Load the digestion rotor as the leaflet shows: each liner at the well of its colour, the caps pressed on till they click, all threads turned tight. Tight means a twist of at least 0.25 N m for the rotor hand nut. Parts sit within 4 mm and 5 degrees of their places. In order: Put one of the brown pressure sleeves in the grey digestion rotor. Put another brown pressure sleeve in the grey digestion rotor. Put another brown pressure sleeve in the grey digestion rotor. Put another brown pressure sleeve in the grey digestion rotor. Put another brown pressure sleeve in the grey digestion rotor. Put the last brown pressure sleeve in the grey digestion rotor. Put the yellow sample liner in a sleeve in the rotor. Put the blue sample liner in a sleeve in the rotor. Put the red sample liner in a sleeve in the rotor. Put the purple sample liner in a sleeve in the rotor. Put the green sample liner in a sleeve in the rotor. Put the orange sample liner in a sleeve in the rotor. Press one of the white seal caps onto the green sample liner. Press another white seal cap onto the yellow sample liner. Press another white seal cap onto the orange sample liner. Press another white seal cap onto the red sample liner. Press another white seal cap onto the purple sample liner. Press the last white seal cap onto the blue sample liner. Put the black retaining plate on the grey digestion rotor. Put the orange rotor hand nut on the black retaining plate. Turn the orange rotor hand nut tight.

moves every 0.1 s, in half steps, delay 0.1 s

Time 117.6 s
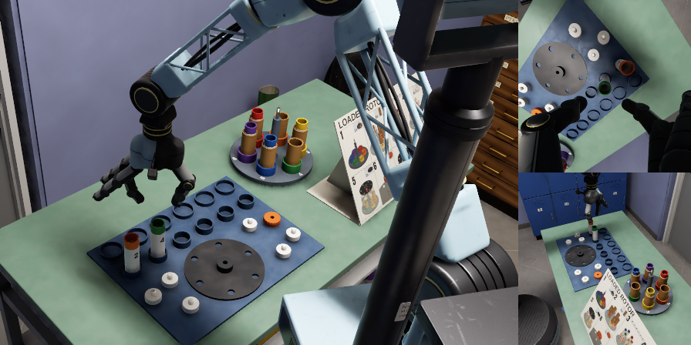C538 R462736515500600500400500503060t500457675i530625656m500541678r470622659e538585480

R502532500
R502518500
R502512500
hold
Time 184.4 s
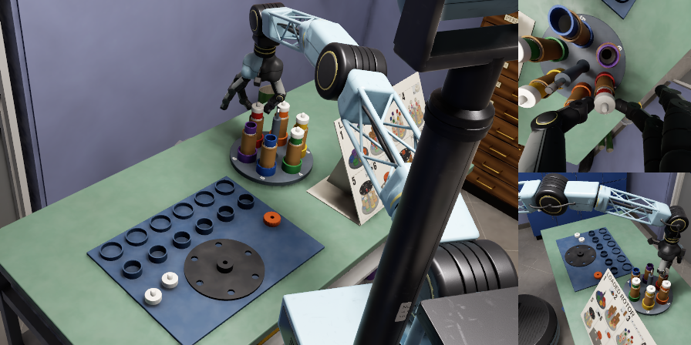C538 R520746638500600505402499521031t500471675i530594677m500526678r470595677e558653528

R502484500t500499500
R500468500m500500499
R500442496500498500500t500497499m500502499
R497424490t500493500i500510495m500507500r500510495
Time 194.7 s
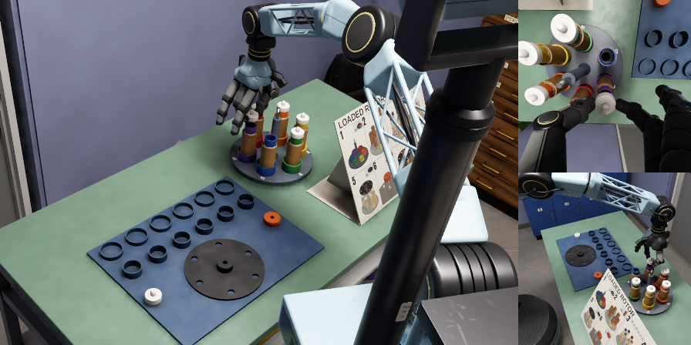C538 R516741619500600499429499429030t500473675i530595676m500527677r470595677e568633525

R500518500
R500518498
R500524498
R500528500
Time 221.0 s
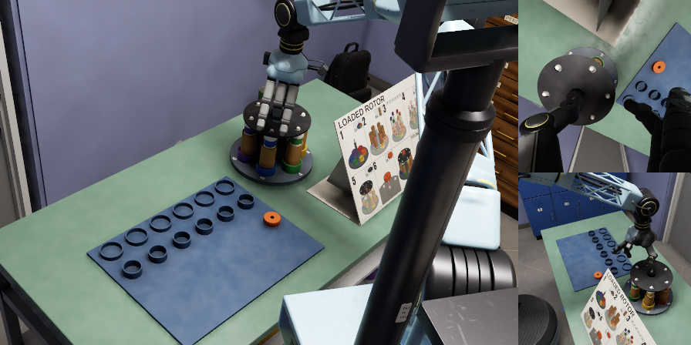C538 R534727604499600500472500404068t500454675i530613667m500545678r470612667e592609516

R499524389498532500500r500506495
R499524389498532500500r500506495
R499526391498530500500i500505496r500513489
R497530391498530500500r500513489
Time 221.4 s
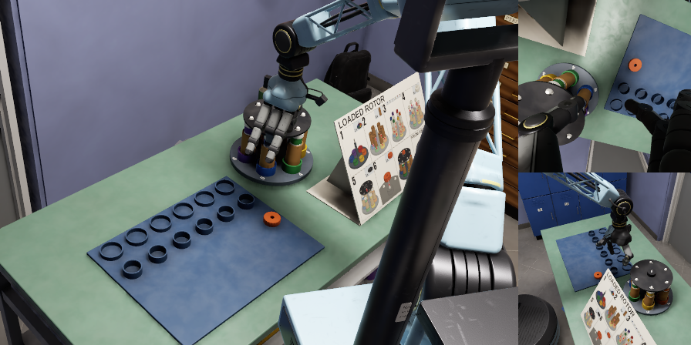C538 R534732580499600501450500414070t500452675i530623659m500546678r470614666e592596506

R498546401498532500500
R496564413498530500500r500505496
R498584438498524500500
R500596458500518500500
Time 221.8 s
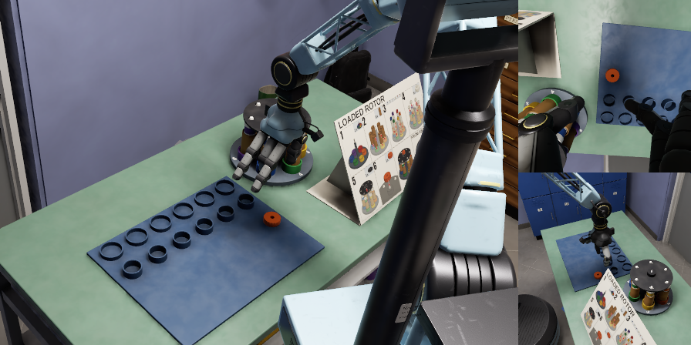C538 R533742559499600501431500427070t500452675i530625657m500546678r470625656e586589500

R500588478500510500500
R499570492
R500548498
R502532500
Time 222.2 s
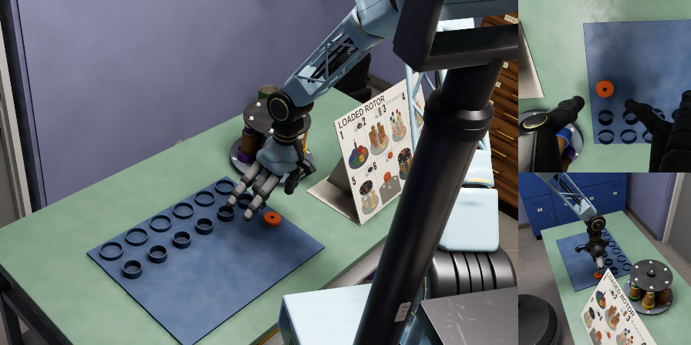C538 R533760554500600500425500434070t500452675i530625657m500546678r470625657e579596506

R502518502
R500512500
hold
hold
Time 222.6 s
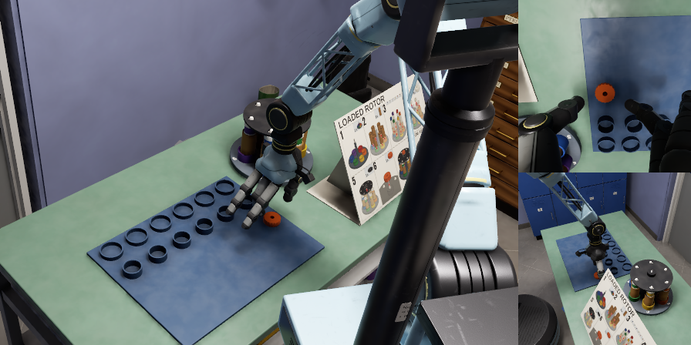C538 R533765554500600500425500433070t500452675i530625657m500546678r470625657e578600508

hold
hold
R500512500t500501500m500499500
R500524498498500498500t500505500m500495500
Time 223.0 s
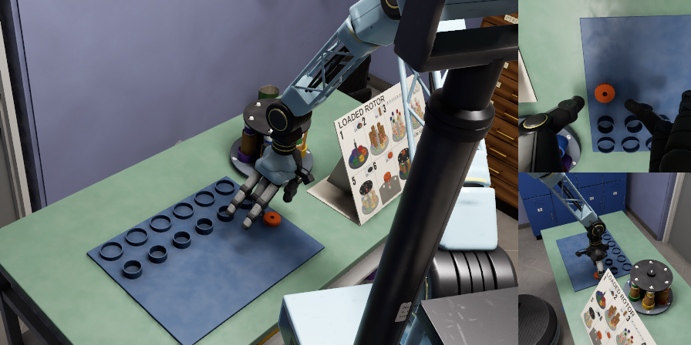C538 R533766554500600500425500433070t500452675i530625657m500546678r470625657e578600508

R500538498
R500546500t500505500m500495500
R502542500t500505500m500495500
R502530500t500505500m500495500
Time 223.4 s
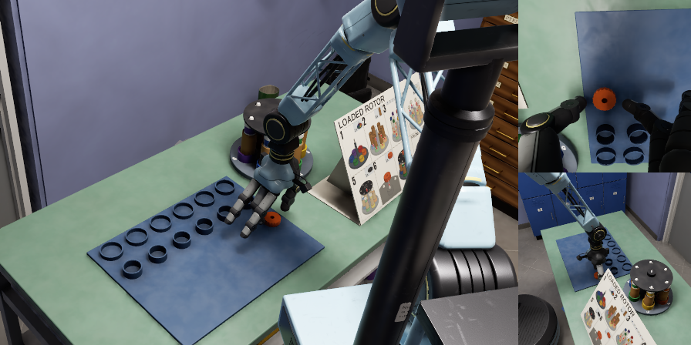C538 R533774554501600499425500434061t500457676i530625657m500541678r470625657e575605511

R500518500t500505500m500495500
R498512498t500505500m500495500
Rt500505500m500496500
R500502500t500505500m500496500
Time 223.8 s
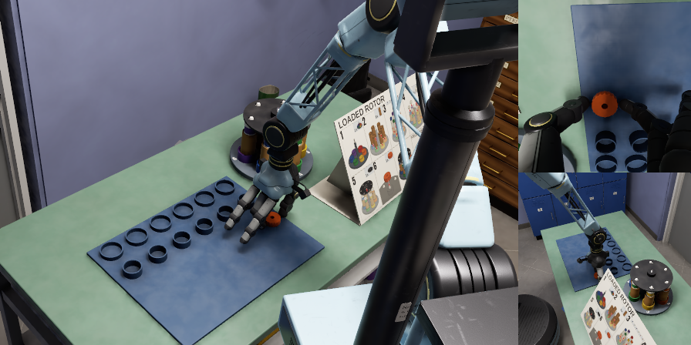C538 R533778553501600499425500433051t500462676i530625657m500536678r470625657e574608513

Rt500505500m500496500
Rt500505500m500496500
Rt500505500m500496500
Rt500504500m500496500
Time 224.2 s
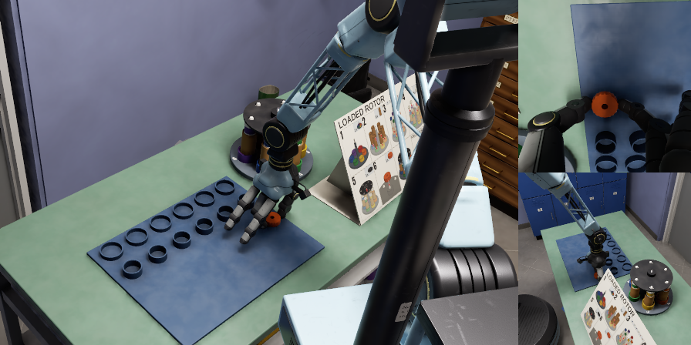C538 R533778554500600500425500433041t500467676i530625657m500531678r470625657e574608514

R500498500t500501500m500499500
R500486500t500507498i500497503m500488497r500496503
R500470500t500515495i500493506m500476492r500493506
R500446502t500521493i500493506m500468488r500493506
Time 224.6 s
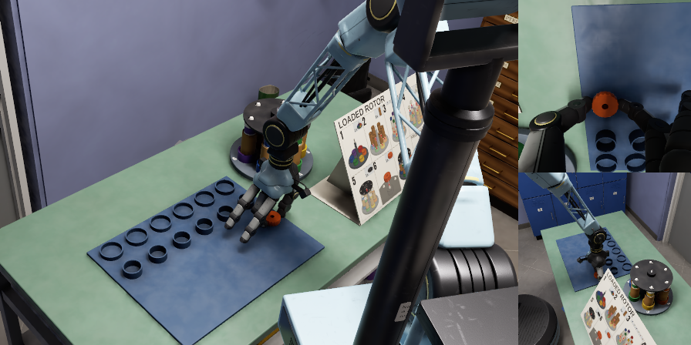C538 R533776554501600500425500433038t500469676i530624658m500530678r470623658e574607513

R501426508500498500500i500492506r500492506
R501414526500492500500t500521493i500492506m500469488r500492506
R502410544498486500500i500492506r500492506
R502416564498480500500i500492505r500492505
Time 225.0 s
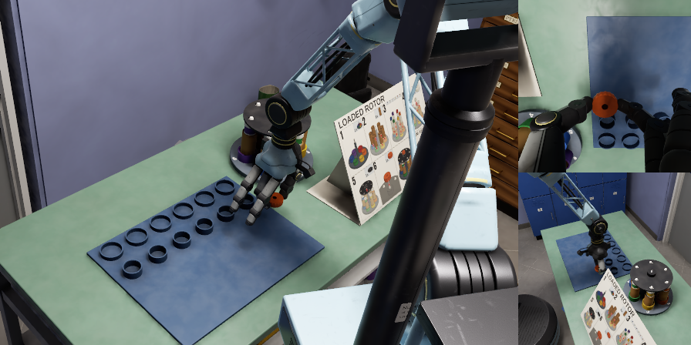C538 R533760557501600500428501431035t500470675i530614665m500529677r470614666e579599508

R503424577498476502500i500492505r500492505
R502430585500472502500i500492505r500492505
R503434589500472500500i500492505r500492505
R501438589500472500500i500493504r500492504
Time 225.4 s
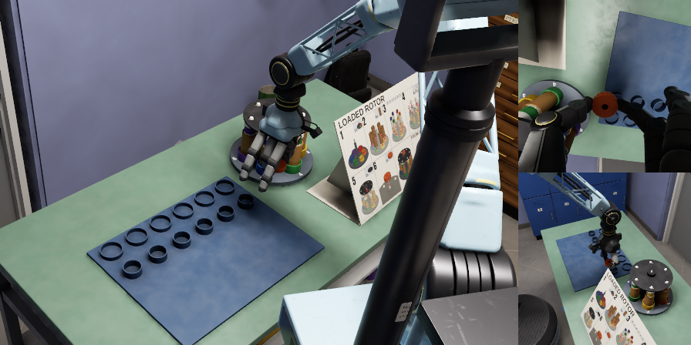C538 R534744573500600500442500418035t500470675i530605672m500529677r470605672e588597507

R501440589500472500500
R501440591500472500500
R501440591500472500500i500498501r500496502
R501440591500472500500
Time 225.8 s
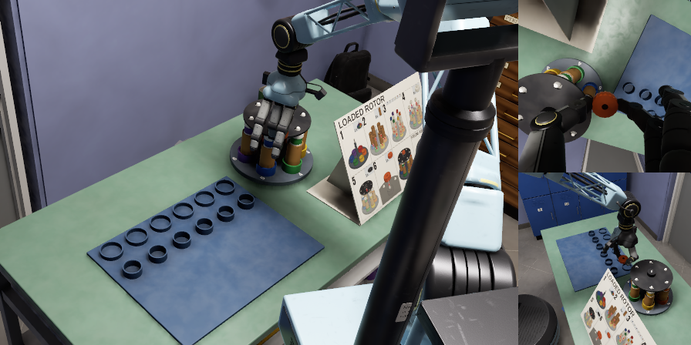C538 R534731592500600499460499408035t500470675i530599675m500529677r470598675e592603511

R501440591500472500500
R503440591500472500500
R501450593502474500500
R499480590502480500500
